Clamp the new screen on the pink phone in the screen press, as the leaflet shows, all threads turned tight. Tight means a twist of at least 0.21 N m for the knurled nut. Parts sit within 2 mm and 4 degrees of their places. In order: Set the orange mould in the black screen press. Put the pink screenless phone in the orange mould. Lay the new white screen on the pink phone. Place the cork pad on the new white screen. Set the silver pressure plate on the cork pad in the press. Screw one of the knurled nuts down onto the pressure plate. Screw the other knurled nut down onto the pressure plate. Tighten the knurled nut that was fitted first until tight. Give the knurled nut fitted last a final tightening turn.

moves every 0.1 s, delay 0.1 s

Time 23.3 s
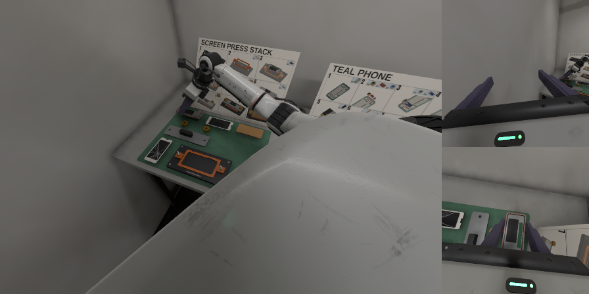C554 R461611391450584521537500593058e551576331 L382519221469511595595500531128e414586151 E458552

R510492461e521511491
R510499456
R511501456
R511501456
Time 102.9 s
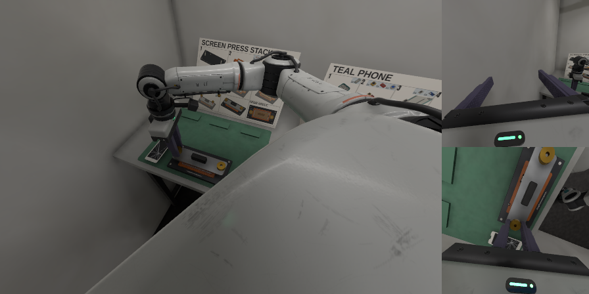C554 R464615331500600500487500401029e539549341 L382519221469511595595500531128e414586151 E458552

R500501501
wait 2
R500501501500523500500
R500501501500545500500
R500501501500553500500
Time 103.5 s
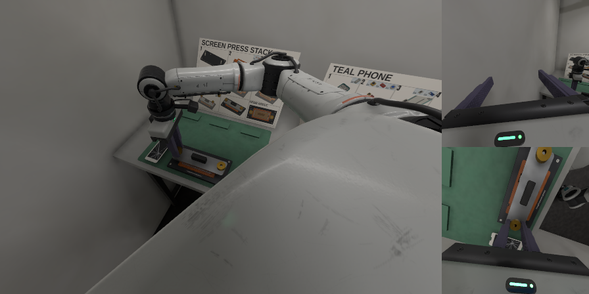C552 R466617334500600500464500407029e541551343 L384520223470511595595500531128e416587154 E458552

R500501501500554500500
R500501501500554500500
R500501500500554501500
R500501500500554501500
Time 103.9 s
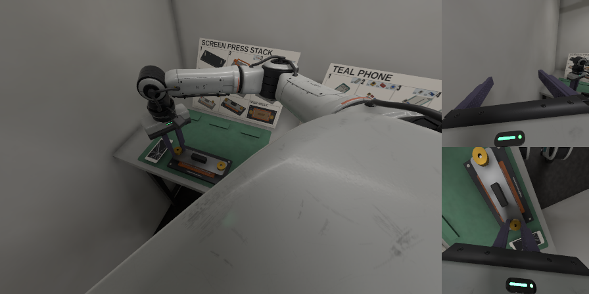C552 R466617334500600500412500453029e541552342 L384520223470511595595500531128e416587154 E458552

R500501500500554500500e500510497
R500501500500554501500
R500501500500554501500
R500501500500554501500
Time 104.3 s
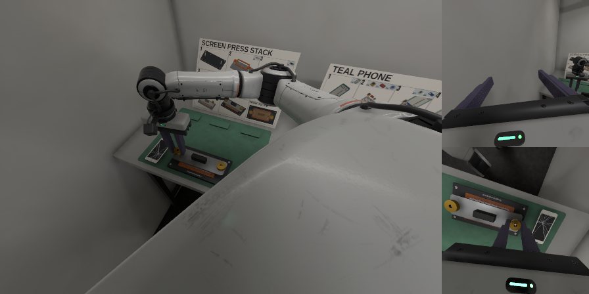C554 R464616331500600501405500532029e538555339 L382520221469511595595500531128e414586151 E458552

R499501500500553501500
R499501500500553501500
R499501501500554501500
R499501501500554501500
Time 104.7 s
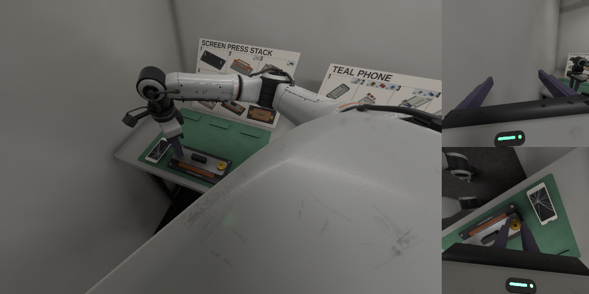C552 R466617334501600500468500595029e540560340 L384521223470511595595500531128e417587154 E458552

R499501501500553501500
R499501501500553501500
R499501501501554501500
R499501501501554501500e501504499
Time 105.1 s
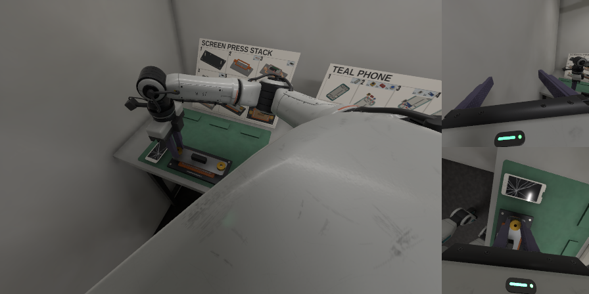C552 R466617334501600500538500593029e540562339 L384521223470511595595500531128e417587154 E458552

R499501501500554501500e501501500
R499501501500554501500
R499501501500554501500e501500500
R500501501500553500500e502496502
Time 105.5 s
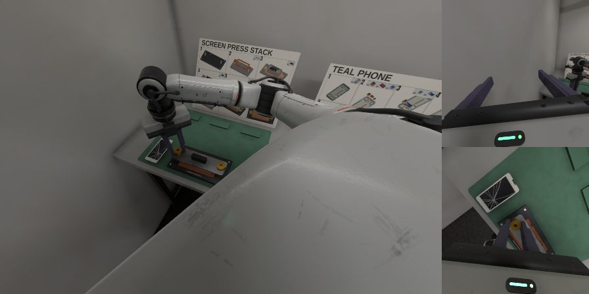C552 R459617333500600500594500535029e533564338 L377521223469511595595500531128e409587153 E458552

R500501501500553500500
R500501501500554501500e501501500
R500501501500554501500e501499501
R500501501500554500500
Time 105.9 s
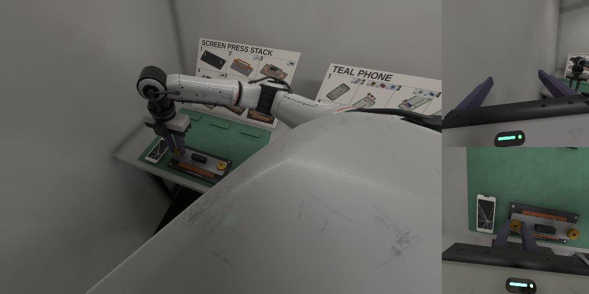C552 R460618334500600500585500447029e534564339 L378521223469511594595500531128e411588154 E458552

R500501501500550500500
R500501501501531500500
hold
hold
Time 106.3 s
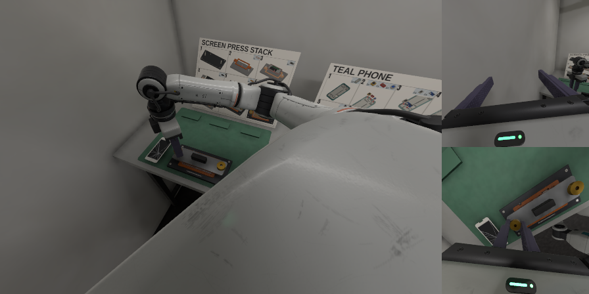C552 R460618334500600500543500410029e533565339 L378521223469511594595500531128e411588154 E458552

R500501501500500500500
hold
R500500500
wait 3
R500500500500500500510
R500500500500500500508
hold
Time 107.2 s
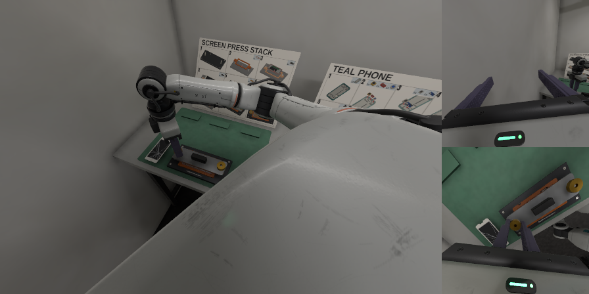C554 R464616331500600500542500409029e537564336 L382519221469511595595500531128e414586151 E458552

hold
R500500500500498500500
R500500500500482500500
R500501501500460500500
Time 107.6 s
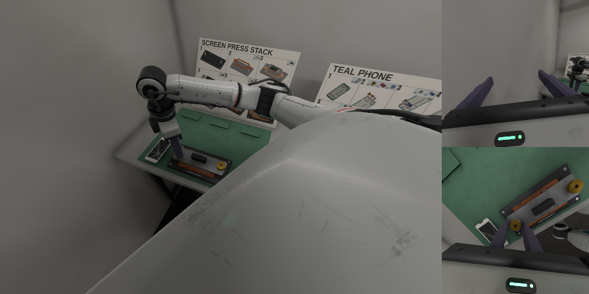C554 R464616331500600500546500411037e537564336 L382519221469511595595500531128e414586151 E458552

R500500501500449500500
R500500500500447500500
R500500500500446500500
R500500500500446500500
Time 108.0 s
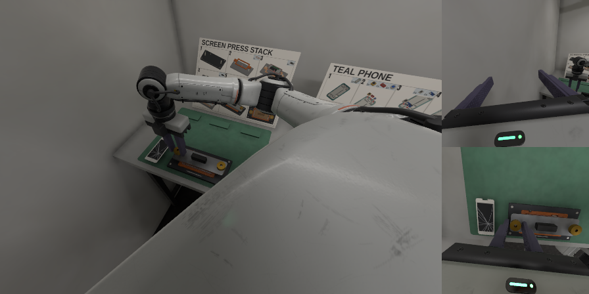C554 R464616331500600500597500477037e538560337 L382519221469511595595500531128e414586151 E458552

R500500500500447500500
R500500500500447500500
R500500500500446500500
R499499500500446500500
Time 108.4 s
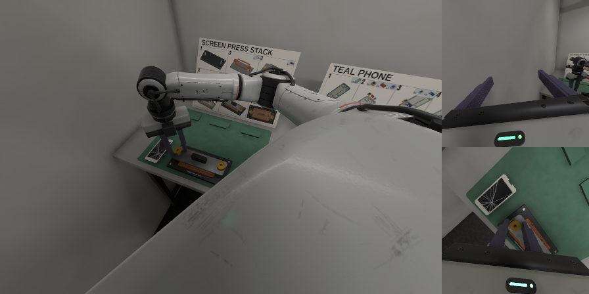C554 R464616331500600500583500555037e538556339 L382519221469511595595500531128e414586151 E458552

R500500500500446500500
R500500500500446500500
R500500500500447500500
R500500500500447500500
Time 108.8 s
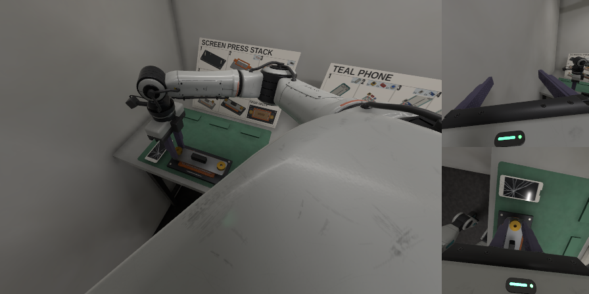C554 R464616331500600500516500599037e538554339 L382519221469511595595500531128e414586151 E458552

R500499500500446500500
R500500500500446500500
R500500500500447500500
R500500500500447500500
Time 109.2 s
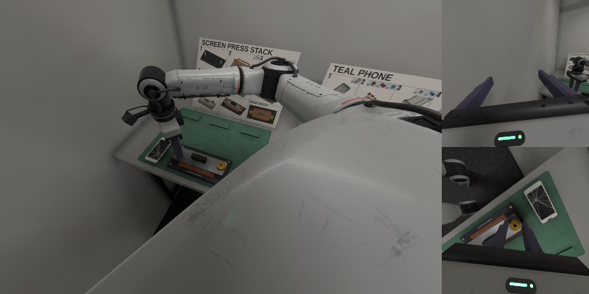C554 R464616331500600500447500585037e539552340 L382519221469511595595500531128e414586151 E458552

R500500500500446499500
R500500500500446499500
R500500500500446500500
R500499500500447500500
